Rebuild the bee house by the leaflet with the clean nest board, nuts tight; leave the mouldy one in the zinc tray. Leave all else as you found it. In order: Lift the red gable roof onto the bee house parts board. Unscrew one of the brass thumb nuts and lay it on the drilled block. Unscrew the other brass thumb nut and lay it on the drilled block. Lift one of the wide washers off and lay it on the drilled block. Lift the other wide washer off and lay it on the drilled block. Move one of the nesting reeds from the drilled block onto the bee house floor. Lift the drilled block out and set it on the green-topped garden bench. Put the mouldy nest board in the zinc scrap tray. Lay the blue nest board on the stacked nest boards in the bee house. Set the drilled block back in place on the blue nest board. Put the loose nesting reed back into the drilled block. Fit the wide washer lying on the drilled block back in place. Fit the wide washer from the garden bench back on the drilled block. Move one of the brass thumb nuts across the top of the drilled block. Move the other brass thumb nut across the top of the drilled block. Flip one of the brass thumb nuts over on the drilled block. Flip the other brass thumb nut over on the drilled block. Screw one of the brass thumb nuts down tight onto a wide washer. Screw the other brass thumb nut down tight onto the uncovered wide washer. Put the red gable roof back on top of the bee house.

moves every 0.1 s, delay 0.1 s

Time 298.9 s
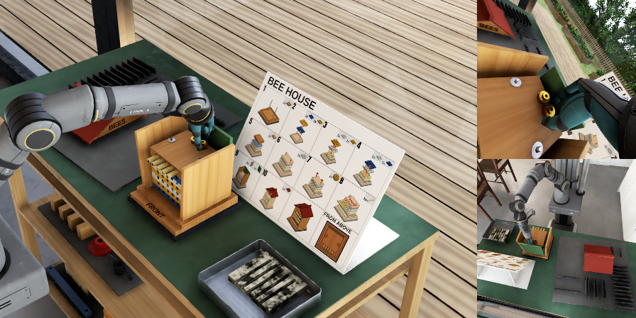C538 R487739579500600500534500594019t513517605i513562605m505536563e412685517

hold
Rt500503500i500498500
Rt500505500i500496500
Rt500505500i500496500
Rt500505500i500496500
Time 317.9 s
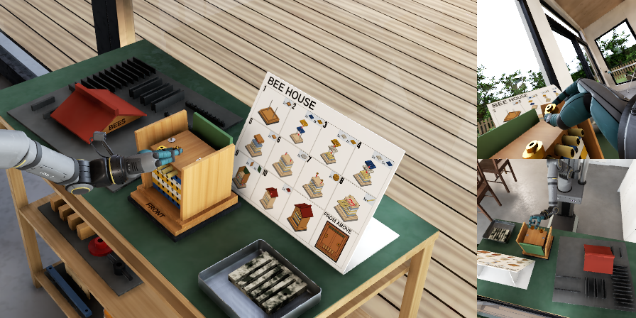C538 R472734563576513564561452437010t512524604i513554605m506538553e383690505

R500495500467495470500
R500497500467495470500
R500497500467495470500
R501498499467495470500
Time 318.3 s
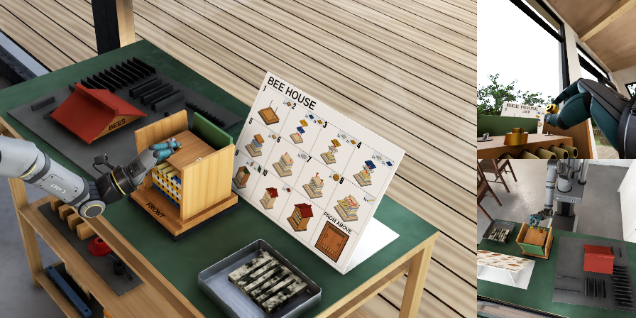C538 R472732563576511564538413469010t512524604i513554605m506538552e384694508

R501498499467495470500
R501499500467495470500
R500500500467496471500
R500501500467496471500
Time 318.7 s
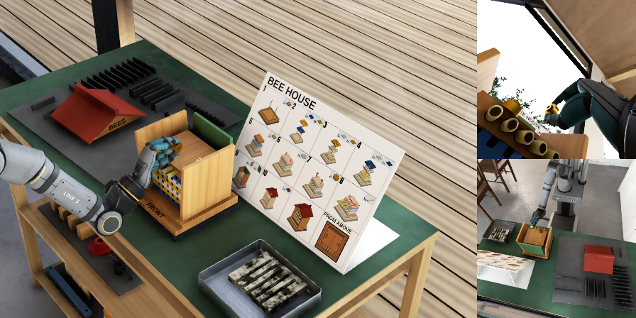C538 R472732563576509564504400509010t512524604i513554605m506538552e386697509

R500501500467496471500
R500501500467496470500
R500502499467497470500
R500503499467497470500
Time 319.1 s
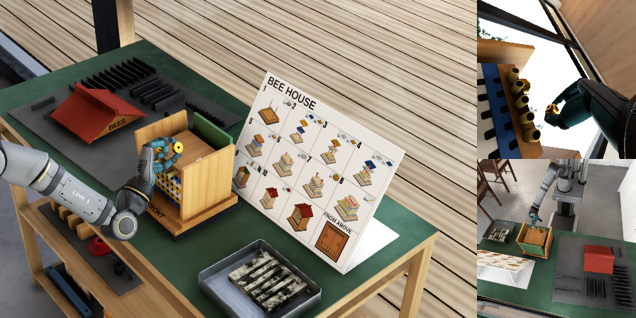C538 R472733563576507564469417546010t512524604i513554605m506538552e387699511

R500504499467497471500
R500504500467497471500
R500505500467498471500
R501506500468498472500
